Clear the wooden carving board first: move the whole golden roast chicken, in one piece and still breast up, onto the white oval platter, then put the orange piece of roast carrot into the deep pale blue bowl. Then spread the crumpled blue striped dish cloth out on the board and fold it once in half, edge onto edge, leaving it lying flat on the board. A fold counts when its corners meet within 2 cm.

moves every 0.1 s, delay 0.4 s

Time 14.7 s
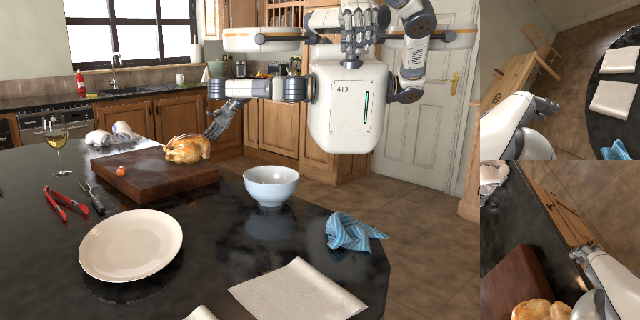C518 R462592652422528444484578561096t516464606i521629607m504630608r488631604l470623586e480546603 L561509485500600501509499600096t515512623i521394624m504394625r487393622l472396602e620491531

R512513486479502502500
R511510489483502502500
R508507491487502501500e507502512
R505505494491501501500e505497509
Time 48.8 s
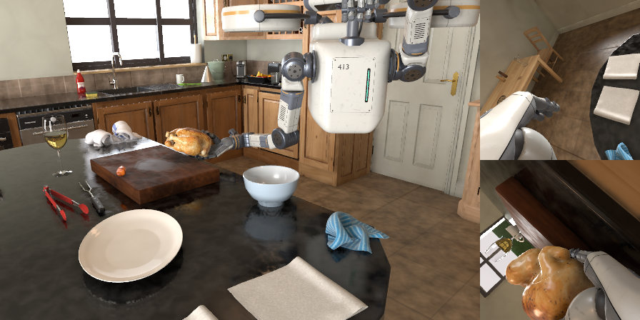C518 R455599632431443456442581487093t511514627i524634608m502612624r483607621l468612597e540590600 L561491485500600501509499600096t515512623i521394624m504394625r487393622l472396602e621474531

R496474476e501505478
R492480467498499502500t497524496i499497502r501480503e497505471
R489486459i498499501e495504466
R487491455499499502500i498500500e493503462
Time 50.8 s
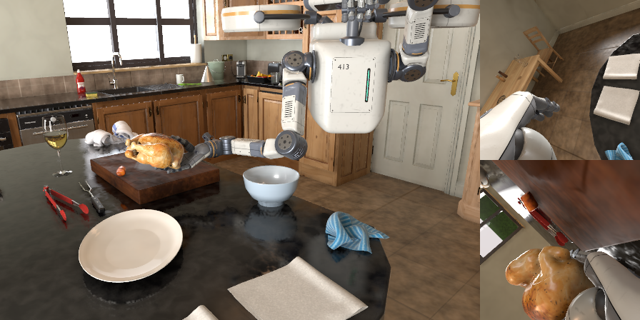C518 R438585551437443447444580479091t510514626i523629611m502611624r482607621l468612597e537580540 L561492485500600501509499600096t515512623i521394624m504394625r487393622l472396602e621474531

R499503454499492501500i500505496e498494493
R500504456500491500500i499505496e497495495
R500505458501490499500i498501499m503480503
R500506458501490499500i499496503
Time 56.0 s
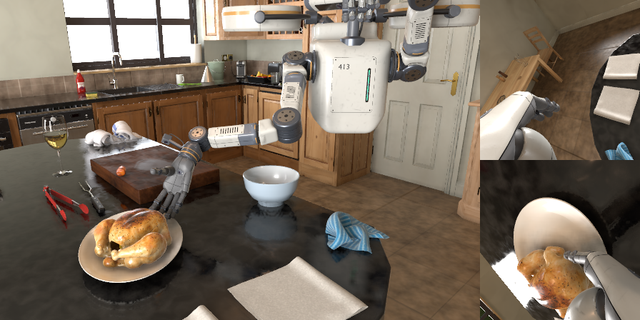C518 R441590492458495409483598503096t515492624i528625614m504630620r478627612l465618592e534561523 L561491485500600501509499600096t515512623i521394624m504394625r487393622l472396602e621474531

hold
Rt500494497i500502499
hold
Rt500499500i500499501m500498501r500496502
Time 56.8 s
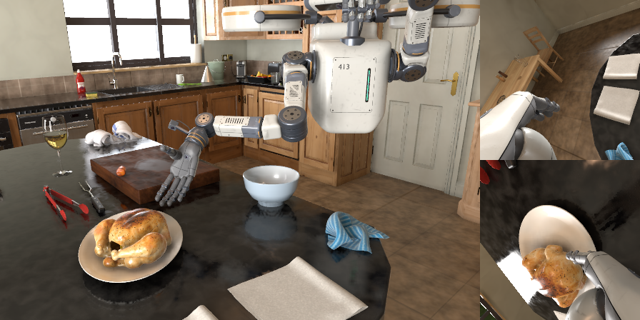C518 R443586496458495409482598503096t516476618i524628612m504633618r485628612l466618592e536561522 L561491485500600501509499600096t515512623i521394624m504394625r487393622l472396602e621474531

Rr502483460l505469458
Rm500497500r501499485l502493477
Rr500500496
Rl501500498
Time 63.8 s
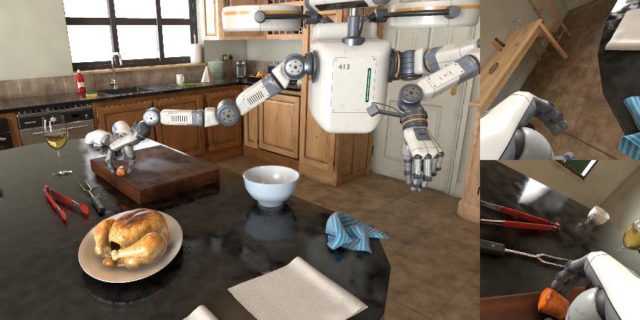C518 R391610575488599499401488495031t515519625i524566625m506564626r490540567l479539560e488563582 L605590478499600500498500600029t515475624i523431625m507431625r490460566l479461560e666511512

Rt500506499i500499499m500497498r500500499l500500499
Rt501511499i499498499m500494499r500500498
Rt501515498i499497498m500493498r500500497l501500497
Rt501515497i499495498m500493497r500500497
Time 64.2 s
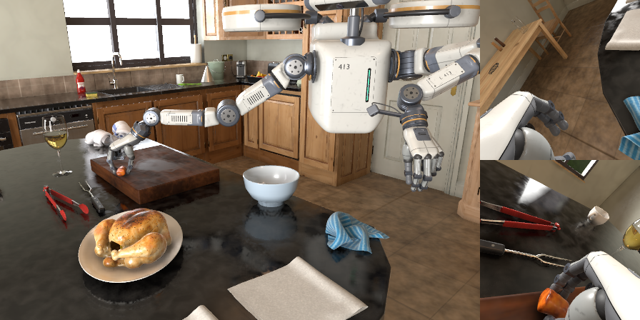C518 R391610575488599499401488495026t515520624i524561626m506561625r490540567l479539560e488563582 L605590478499600500498500600029t515475624i523431625m507431625r490460566l479461560e666511512

Ri499494498r500500497l501501497
Rm500493497r500500497l501500497
Rr500500497
Rt501512498r500500497l500500498
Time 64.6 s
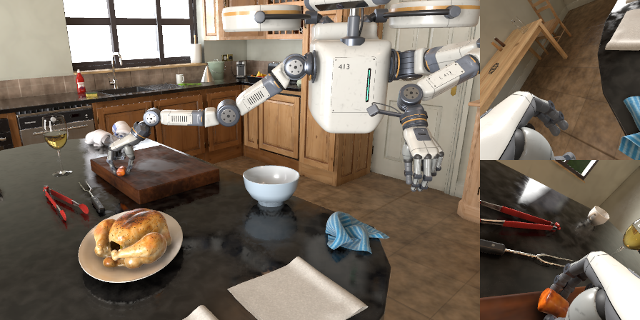C518 R391610575488599499401488495023t515523624i524562625m506560626r490540564l479539558e488563582 L605590478499600500498500600029t515475624i523431625m507431625r490460566l479461560e666511512

R500500500
R500492500r500501497l500500498
R500481500
R503469498r500501498l500501498
R508464496500498500500 L500500500
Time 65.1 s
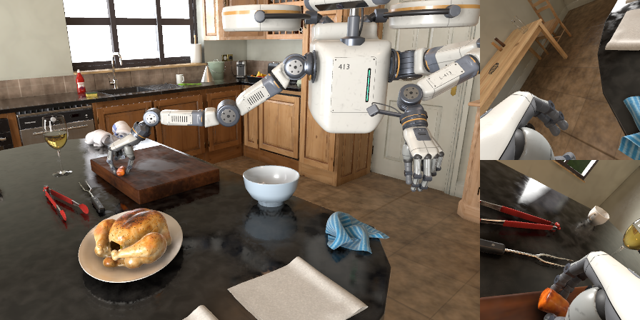C518 R391610575488599499401488495023t515523624i523561625m507560625r490540560l479539554e488563582 L605590478499600500498500600029t515475624i523431625m507431625r490460566l479461560e666511512

R516472493501491499500m499492497r499501499
R523483490501485498500
R528491487501482498500i500495499r500501499l500501499
R531495485501481499500
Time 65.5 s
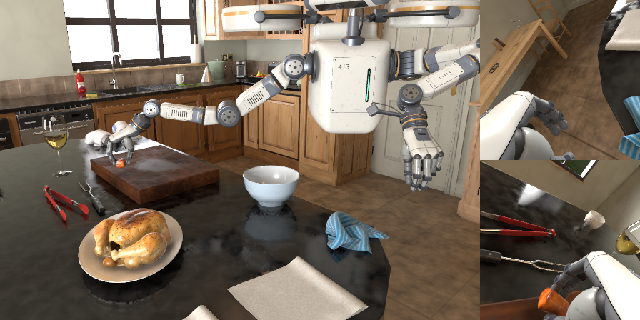C518 R392598573488599499401487494023t515523625i523561625m507560625r490541557l479540552e489565582 L605590478500600500498500600029t515475624i523431625m507431625r490460566l479461560e666511512

R533496484501481499500
R533496484501481498500
R533496484501481498500
R533496484501481498500
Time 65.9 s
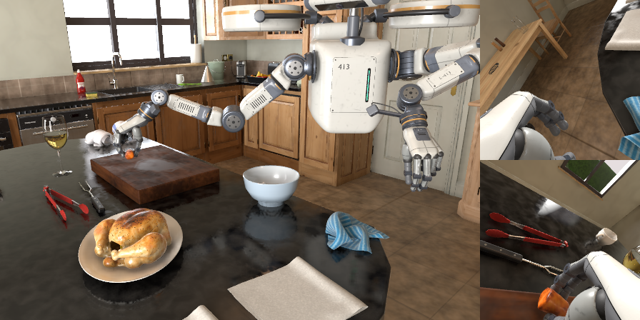C518 R404593568490599498405490470022t515523625i524561625m506560625r490542556l478541551e494571585 L605590478500600500498500600029t515475624i523431625m507431625r490460566l479461560e665511512

R533496483501481498500
R533496483501481498500
R532496484501481498500
R533496484501480497500
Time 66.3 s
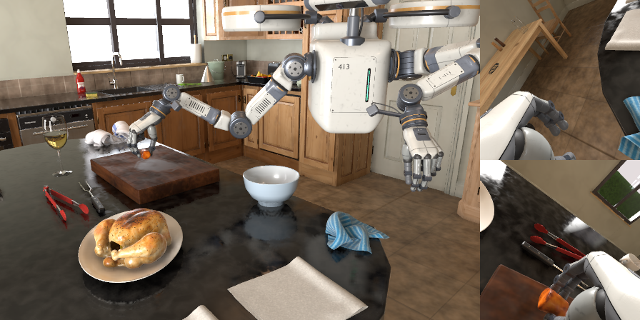C518 R419591561492600498417492444022t515523625i524561625m506560625r490542556l478541551e499576587 L605590478500600500498500600029t515475624i523431625m507431625r490460566l479461560e665511512

R533495483501481497500
R533496484501481498500e505504498
R533497485501481498500e505503501
R533497486501481498500t499513498r499501499l500501500e503500512
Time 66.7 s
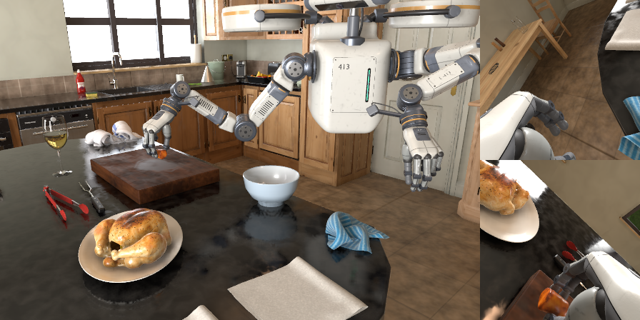C518 R433589554496600498436496423022t515523625i524561625m506560625r490542556l478541551e503578589 L605590478500600500498500600029t515475624i523431625m507431625r490460566l479461560e665511512

R533498489501482498500e502497521
R533499490501482498500e501495524
R532499491500481498500e500493524
R530500492499481498500e499490524
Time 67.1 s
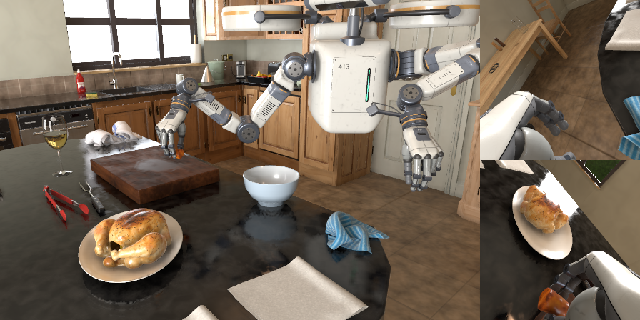C518 R450588547498600500464499407022t515523625i524561625m506560625r490543556l478542551e505580591 L605590478500600500498500600029t515475624i523431625m507431625r490460566l479461560e665511512

R529501494499482498500e499489523
R530501495499482498500e500492516
R531502496500481498500
R530502497500481499500e501496508
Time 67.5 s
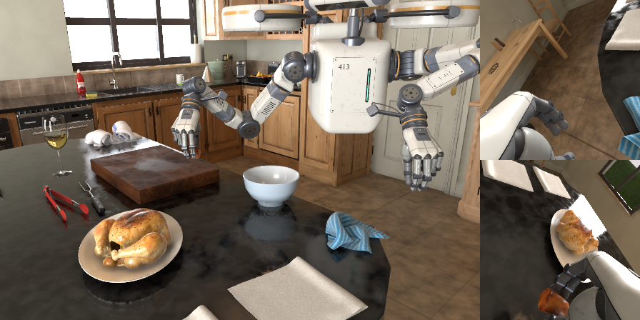C518 R464588543501600500491500400022t515523625i524561625m506560626r490543556l478542551e505577601 L605590478500600500498500600029t515475624i523431625m507431625r490460566l479461560e666511512

R530503497499481498500e500493512
R530503498499482498500
R530503498500482498500t501513497i499496499
R531503498500481498500e499496505
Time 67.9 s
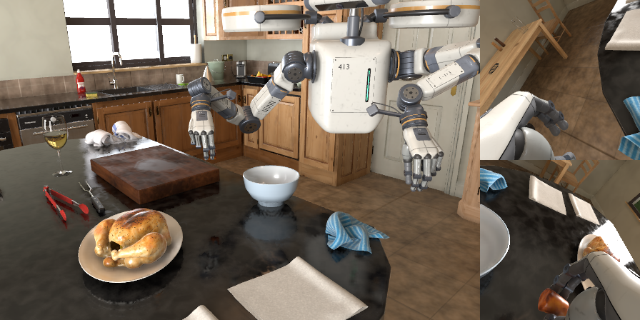C518 R476589541502600501516500401022t514523625i524561625m506560626r490543556l478542551e505574607 L605590478500600500498500600029t515475624i523431625m507431625r490460566l479461560e666511512

R531503499499482498500e497491509
R531503499499482498500
R531504498500481499500
R531504498500481499500
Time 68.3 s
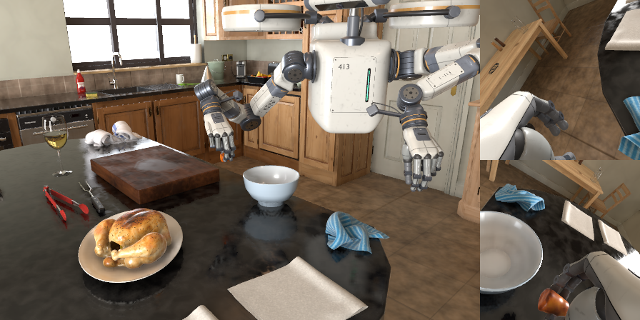C518 R489590541505600501543499410022t515523625i524561625m506560626r490543556l478542551e505572610 L605590478500600500498500600029t515475624i523431625m507431625r490460566l479461560e666511512

R531503498499482498500
R531503498499482498500
R530503498500482498500
R529503498500482498500
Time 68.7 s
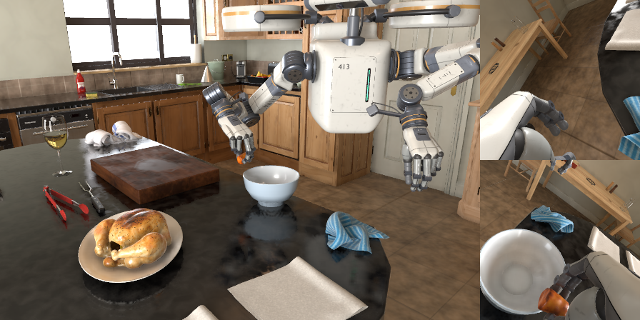C518 R503592540506600503567498426022t515523625i524562625m506560626r490543556l478542551e504571611 L605590478500600500498500600029t515475624i523431625m507431625r490460566l479461560e665511512

R525502499499485499500
R519502500499489499500
R511501499500494499500
R503500499500498499500
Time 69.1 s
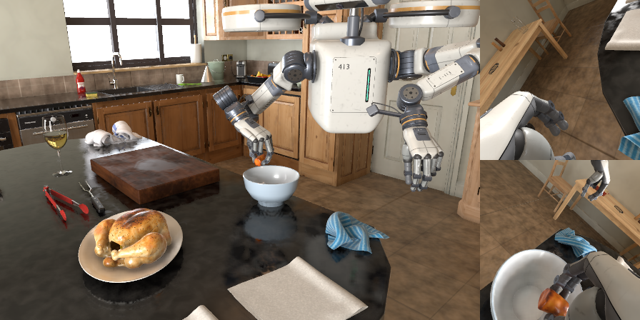C518 R518593539508600504586496449022t515524625i524562625m506560626r490543556l478542551e502571607 L605590478500600500498500600029t515475624i523431625m507431625r490460566l479461560e665511512

hold
hold
R500510499
R499521498
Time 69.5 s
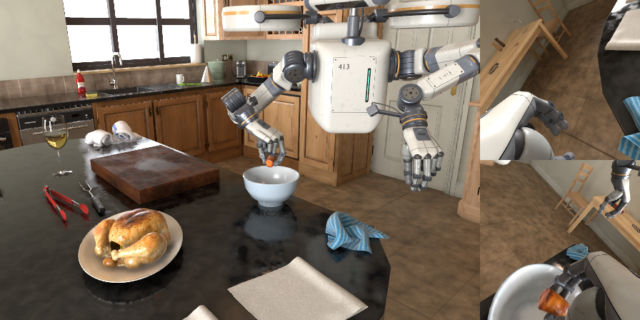C518 R522594539508600504590495457022t515524625i524562625m506560626r490543556l478542551e501571606 L605590478500600500498500600029t515475624i523431625m507431625r490460566l479461560e666511512

R499529497
R498533496
R499530497
R499523498
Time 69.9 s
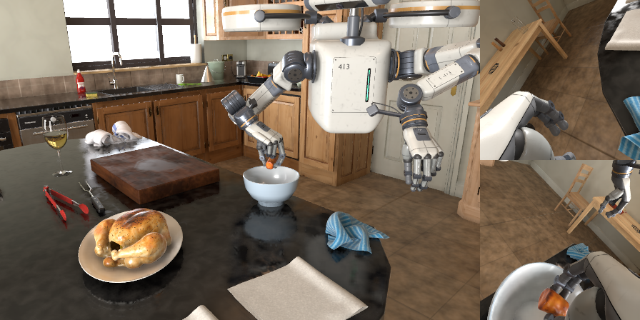C518 R522600539508600504590494456022t515524625i524562625m506560626r490543556l478542551e502572606 L605590478499600500498500600029t515475624i523431625m507431625r490460566l479461560e666511512

R500520499
R500519499
R500517500
R500515500
